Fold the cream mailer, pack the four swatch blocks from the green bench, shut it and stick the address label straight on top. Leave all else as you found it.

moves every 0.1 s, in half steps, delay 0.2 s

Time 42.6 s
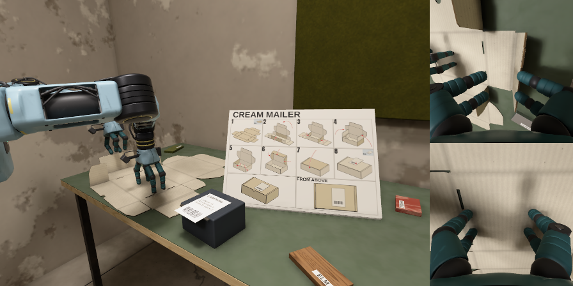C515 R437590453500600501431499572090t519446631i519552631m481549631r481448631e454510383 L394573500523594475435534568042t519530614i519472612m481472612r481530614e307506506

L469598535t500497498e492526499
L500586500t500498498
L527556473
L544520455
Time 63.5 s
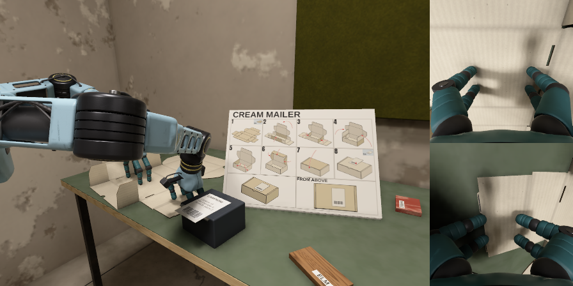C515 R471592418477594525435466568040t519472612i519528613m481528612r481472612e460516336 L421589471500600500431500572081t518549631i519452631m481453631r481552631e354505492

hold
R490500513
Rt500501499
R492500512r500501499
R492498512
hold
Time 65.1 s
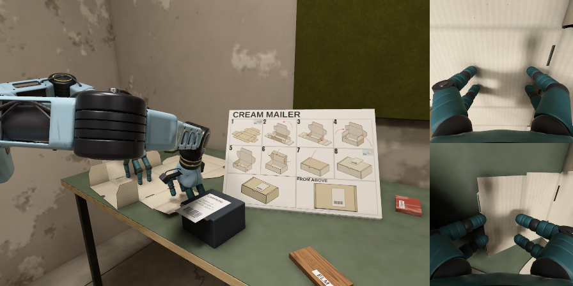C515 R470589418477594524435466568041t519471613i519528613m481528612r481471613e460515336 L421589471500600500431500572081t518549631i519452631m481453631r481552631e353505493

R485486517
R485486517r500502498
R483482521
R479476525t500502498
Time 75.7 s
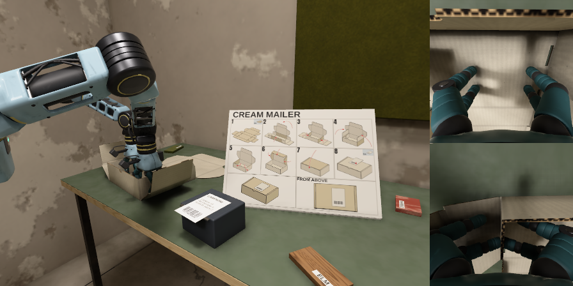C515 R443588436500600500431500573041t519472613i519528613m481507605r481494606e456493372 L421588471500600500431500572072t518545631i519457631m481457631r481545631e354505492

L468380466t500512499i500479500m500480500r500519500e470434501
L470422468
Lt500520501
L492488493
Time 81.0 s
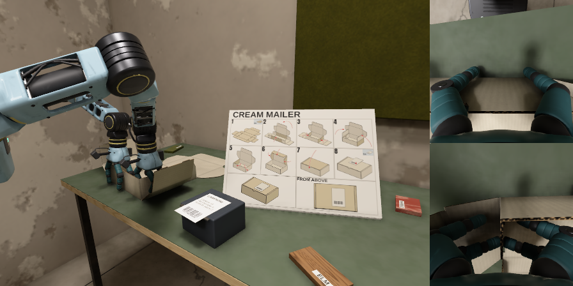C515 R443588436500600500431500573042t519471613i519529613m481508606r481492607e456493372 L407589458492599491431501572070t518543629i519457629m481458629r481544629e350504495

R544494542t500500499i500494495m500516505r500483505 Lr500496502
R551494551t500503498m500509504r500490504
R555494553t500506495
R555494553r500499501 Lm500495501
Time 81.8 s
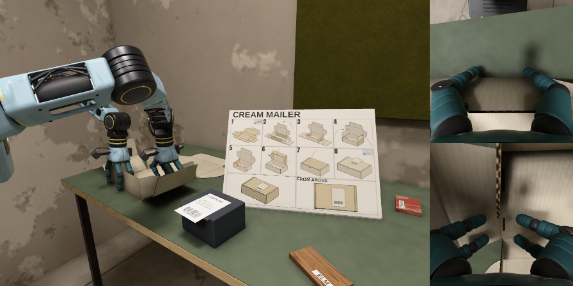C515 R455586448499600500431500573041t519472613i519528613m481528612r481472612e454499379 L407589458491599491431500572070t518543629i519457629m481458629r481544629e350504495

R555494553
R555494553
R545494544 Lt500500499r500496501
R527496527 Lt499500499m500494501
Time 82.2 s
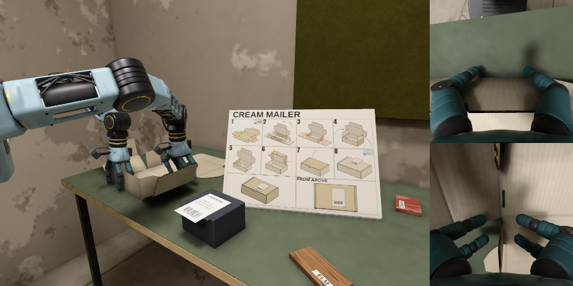C515 R466584458499600499431500573040t519472613i519528613m481528612r481472612e450506390 L407589458491599492431500572071t519544630i519457629m481458630r481543630e350504494

hold
hold
hold
R503502500
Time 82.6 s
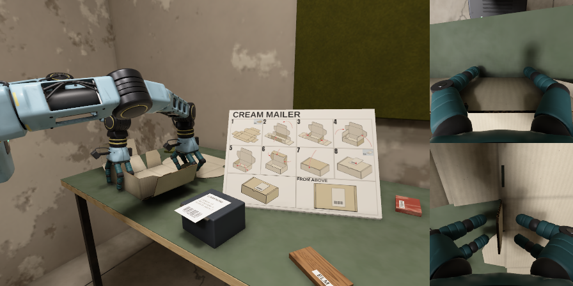C515 R470584463499600500431500573040t519472613i519528613m481528612r481472612e448508393 L407589458491599491431500572070t519543629i519457629m481457630r481543629e350504495

Rt500505506i500495504m500495504r500505504
Rt500507507 Lm500493500
Rt500507507i500495504m500495504r500505504
Rt500508506i500495503m500488495r500512495
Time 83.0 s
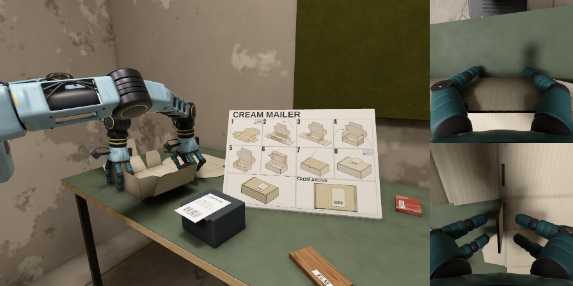C515 R471584463500600500431500573034t519475618i519525615m481525615r481475615e448508393 L407589458491599491431500572070t518543629i519457629m481457629r481543629e350504495

Rt500508505i500495503m500488494r500512494
Rt500507505i500495503m500488494r500512494
Rt500501506i500494503m500489493r500511493
Rt500497506i500494503m500489493r500511493 Lm500493501
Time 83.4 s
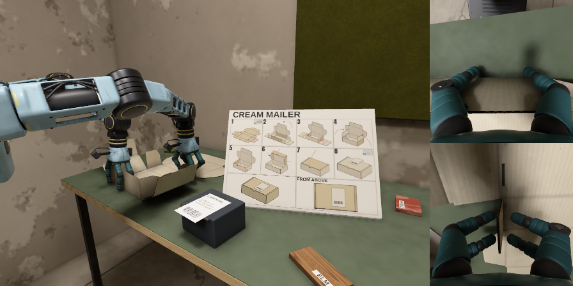C515 R471584463500600500431500573021t519484624i519521618m481515612r481485612e448508393 L407589458491599492431500572070t518543629i519457629m481457629r481543629e350504494

Rt500495504m500490492r500510492
Rt500497502i500499503m500490491r500510491
Ri500502503
Ri500503504
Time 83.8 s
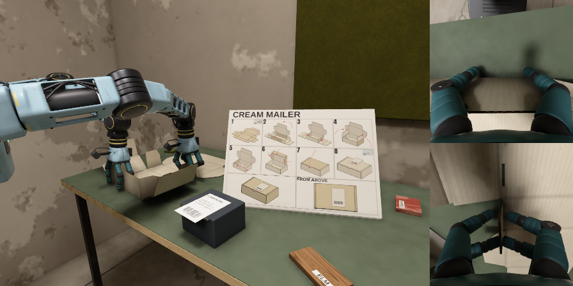C515 R471584463500600500431500573018t519481630i519515622m481507607r481493607e448508393 L407589458491599492431500572070t518543629i519457629m481457629r481543629e350504494

Ri500504503
Ri500504503
Ri500505503
hold
hold
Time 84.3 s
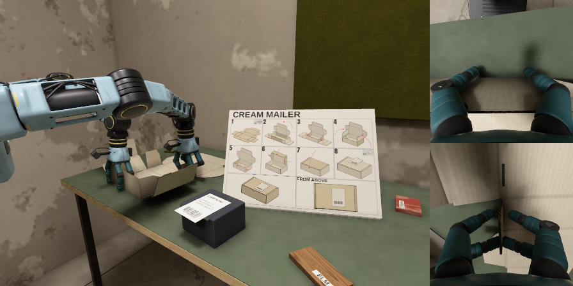C515 R470584463500600500431500573024t519480631i519520627m481507607r481493607e448508393 L407589458491599491431500572070t518543629i519457629m481457629r481543629e350504494

R503500500
hold
hold
R490490490 L498520501492500506500
R478480479 L498520501491500507500
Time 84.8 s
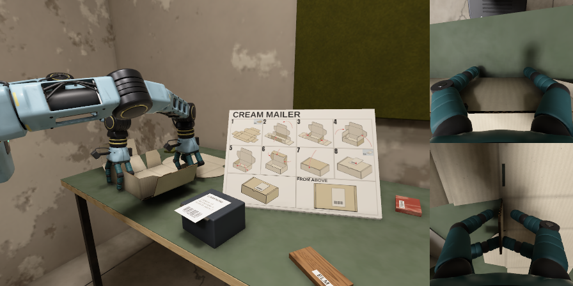C515 R471584463500600500431500573026t519480631i519522628m481507607r481493607e448508393 L407589458491599491431500572070t518543629i519457629m481457629r481543629e350504494

R469474471 L500520500492500509500
R466476466 L500520500492500509500t501500499m500493501
R461482464
R460486463
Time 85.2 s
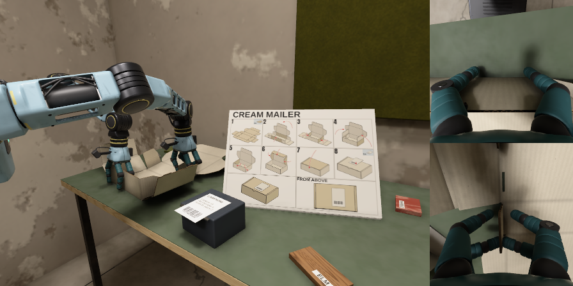C515 R467581459500600500431500573026t519480631i519522628m481507607r481493607e451502387 L407589458489599490431500572070t518543629i519457629m481457629r481543629e351504495

R459492461 Lt500501500
R459500461
R461506460e508476471
R460512463
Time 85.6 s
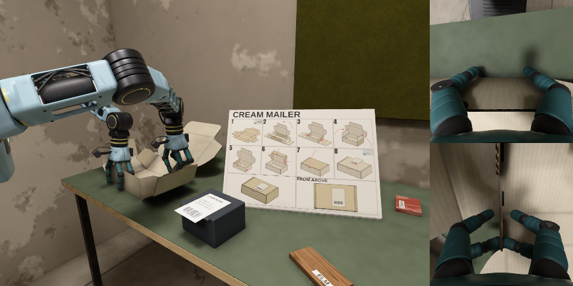C515 R462578454501600501431500573026t519480631i519522628m481507607r481493607e453498382 L407589458489599489431500572069t519542629i519457629m481457629r481543629e351504495

R463518463 Lt499501501
R463524466
R466532466
R469534471
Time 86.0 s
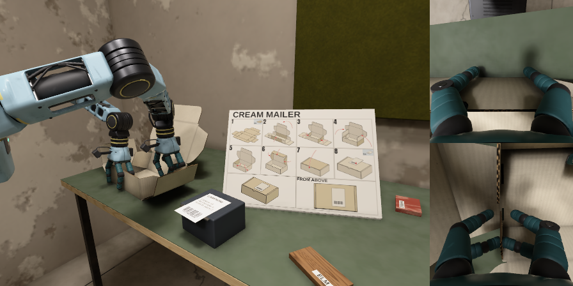C515 R454580447501600501431500573026t519480631i519522628m481507606r481493607e454494377 L407589458489599489431500572070t519543629i519457629m481457629r481543629e351504495

R479526481
R491514489 Lr500497502
hold
Lt500500499
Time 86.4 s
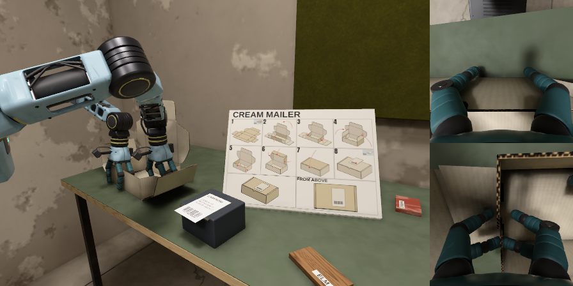C515 R450584443500600501431500573026t519480631i519522628m481507606r481493606e455495375 L407589458489599489431500572070t518544630i519457629m481457629r481543629e351504495

hold
hold
Rt500516498i500494502
Ri500488498
Rt500513498i500488497
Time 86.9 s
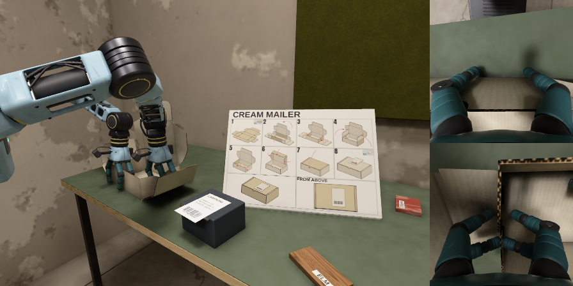C515 R450585443500600500431500573026t519480631i519522628m481507606r481493606e455495375 L407589458489599489431500572070t518543629i519457629m481457629r481543630e351504494

Rt500506499i500487496
Ri500488496 L498522501494500505500t501500500
Rt500504499i500488496 Lm500493501r500498501
Rt500506498i500487494
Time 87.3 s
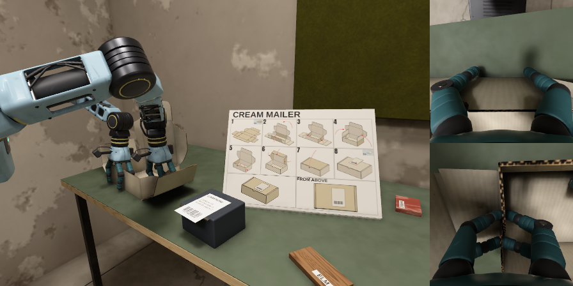C515 R450585443500600500431500573000t519495629i519511627m481507606r481493606e455495375 L407589458488599489431500572070t518543629i519457629m481457629r481543630e351505494

hold
L499522498
Rt500503498
Rt500505496 Lt499501501
Rt500507495
R499502498t500510493
Rt500513493
Rt500517491i500486493
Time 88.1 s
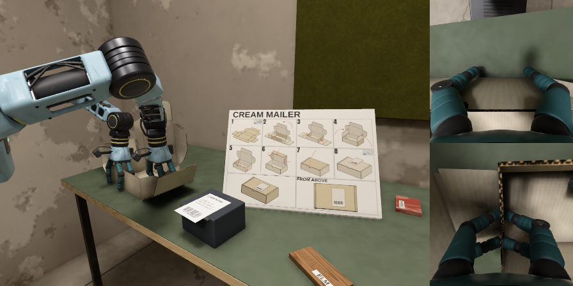C515 R450585443500600500431500573000t519495629i519509627m481507606r481493606e455495375 L407589458488599488431500572071t518544630i519457629m481457630r481543629e351505495

Rt500519491 Lt500499499
Rt500519491
Rt500519490i500484492
Rt500519489i500483491 Lm500493500
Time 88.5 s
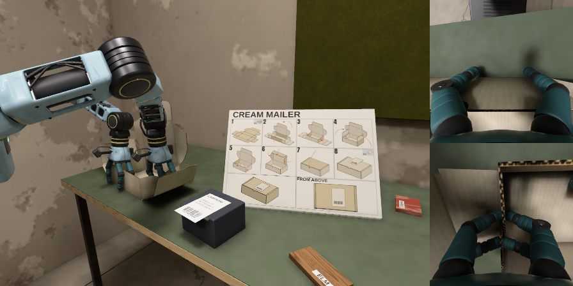C515 R450585443500600500431500573000t518498629i519511628m481507606r481493606e455495375 L407589458488599488431500572070t518543629i519457629m481457630r481543629e351505495

Rt500518488i500482491
hold
hold
hold
Lt501501500
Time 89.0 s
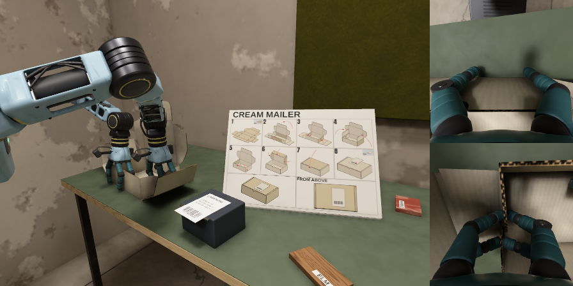C515 R450585443500600500431500572000t518500629i519513628m481507606r481493606e455495375 L407589458488599489431500572070t519543629i519457629m481457629r481543629e351505494

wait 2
L497474500t500492491i500514484m500513485r500485485
L498428501t499487487i500512489m500512489r500487489e488466502
L497384502t499489498i500515498m500517498r500485498e477444503
L490370510497500500500t500485494i500522492m500524491r500479491e467440506
L478390543498500491500t501499495i500500494m500501494r500501494e436454522
L463418583499500483500t500504494i500493494m500493494r500508494e406470536
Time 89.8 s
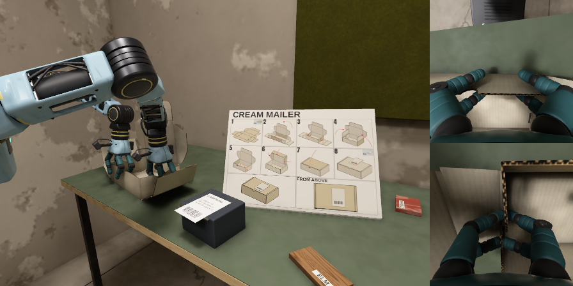C515 R450585443500600500431500573000t519500628i519513628m481507606r481493606e455495375 L407577458487598487431501572043t518531622i519471621m481471622r481528622e347497495

L453438611500500477500t500503494i500492495m500492495r500508495e383484542
L448446621501498476500t500499506i500497511m500507493r500492493
L448448621503498475500t500508510i500493507m500500498r500499498
L446452619500498474500t500499497i500501496
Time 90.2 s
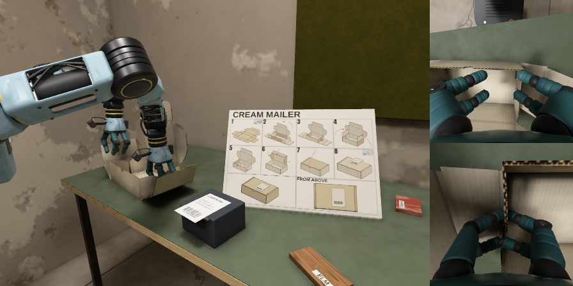C515 R450585443500600500431500573000t519500628i519513628m481507606r481493606e455495375 L403564470496599486431507572042t519530615i519471615m481471615r481529615e334493500

L435472615496498475500t500496493i500506493m500504498r500497498
L422496610489500476500t500485490i500519489m500516492r500485492e374542505
L412520605483500478500t500483490i500525486m500523485r500478485e379548496
L412540595480500478500t500503499i500496498m500493503r500507503e394552489
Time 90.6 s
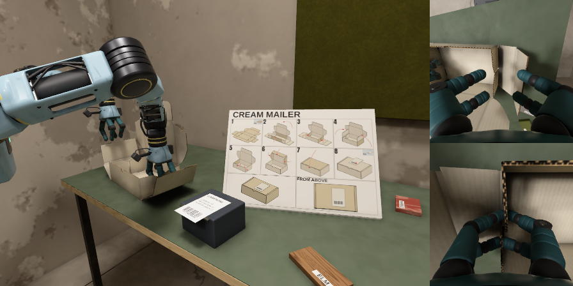C515 R450585443500600500431500573000t519500628i519513628m481507606r481493606e455495375 L394556490511598486432518571041t519529616i519471616m481474612r481526612e312496505

L429572574478500479500m500485507r500515507e422554488
L450602550478500479500e449546490
L479610519479498481500
L502598493482498481500t500501500
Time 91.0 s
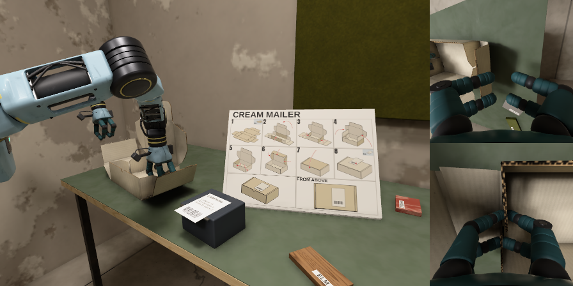C515 R450585443500600500431500572000t519500628i519513628m481507606r481493606e455494375 L381562507525593474436536568028t519524612i519480611m481481610r481520610e293505503

L526550469486498486500
L542500454490500487500
L552468443490500487500
L556462438489500489500
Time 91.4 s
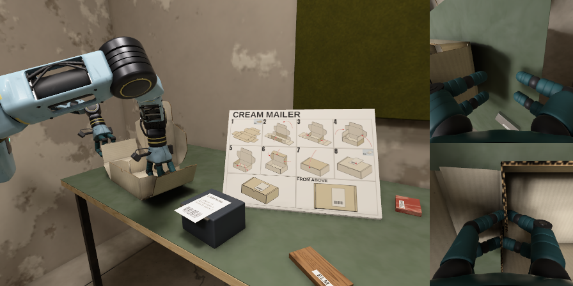C515 R449585443500600500431500573000t519500628i519513628m481507606r481493606e455495375 L381578507535586463441552562040t519528613i519472612m481473612r481528612e291511503

L557470437487500487500
L559478436483500485500
L560488434483500485500e535502508
L560496434485500484500e537504509
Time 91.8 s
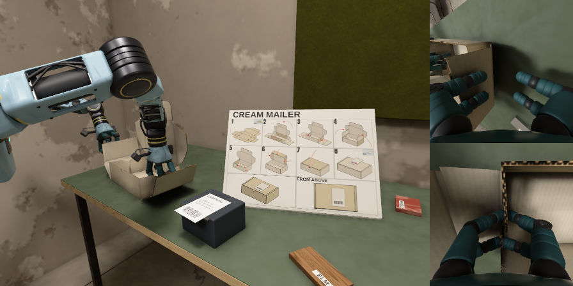C515 R450585443500600500431500573000t519500628i519513628m481507606r481493606e455495375 L390572497541580457445559559040t519528613i519472612m481472612r481528613e295511505

L554504439487500487500e539504507
L548512444490500490500
L541516452494500492500i500499500m500499500
L538518457
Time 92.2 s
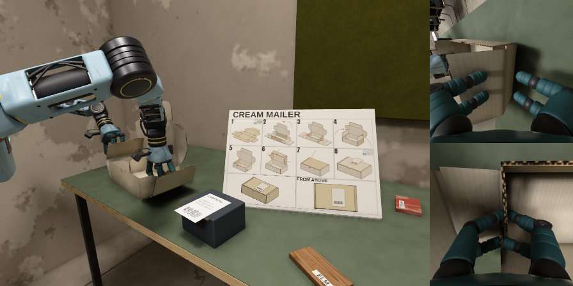C515 R450585443500600500431500573000t519500628i519513628m481507606r481493606e455495375 L400572486547573450450569553040t519528613i519472612m481473612r481528613e302511506

L526516469508500507500
L515512480521500519500
L507510489531500529500
L505512491536500533500e563444496
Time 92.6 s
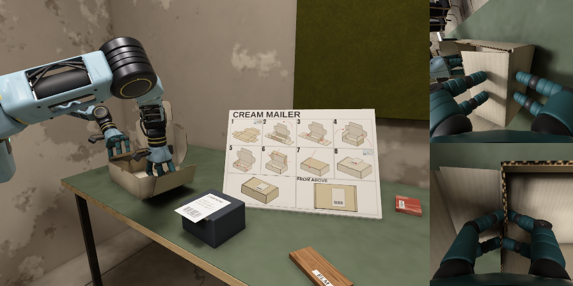C515 R450585443500600500431500572000t519500628i519513628m481507606r481493606e455495375 L406575480547573450450568553040t519528612i519472612m481472612r481528612e308511507

L505512493537498534500i500499501
L503512495537498534500
L502512496537500534500
L503512498537500534500
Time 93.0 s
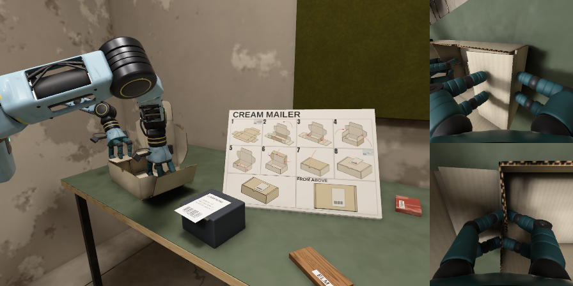C515 R450585443500600500431500572000t519500628i519513628m481507606r481493606e455495375 L407576479534587464441550563040t519528612i519472612m481472612r481528612e316504506

L503514498537500534500
L502516499537500534500e588464466
L500524497531500529500m500499501e581476467
L500530500526500523500
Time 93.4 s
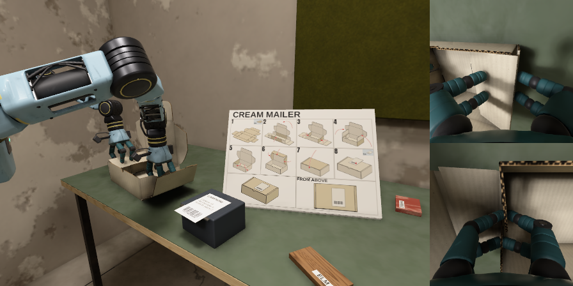C515 R450585443500600500431500572000t519500628i519513628m481507606r481493606e455495375 L407579479513598486433519571040t519528612i519472613m481472612r481528613e332495502

L500524500
L497514500
hold
L497502500
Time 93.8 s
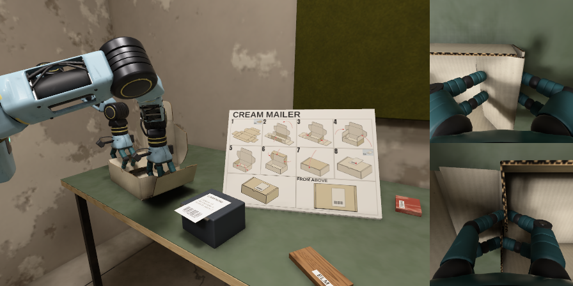C515 R450585443500600500431500572000t519500628i519513628m481507606r481493606e455494375 L407583479501600499432502573041t519528612i519471613m481472613r481528613e339494498

L498502501501500502500
hold
Lm500500499
L499500498i500500499
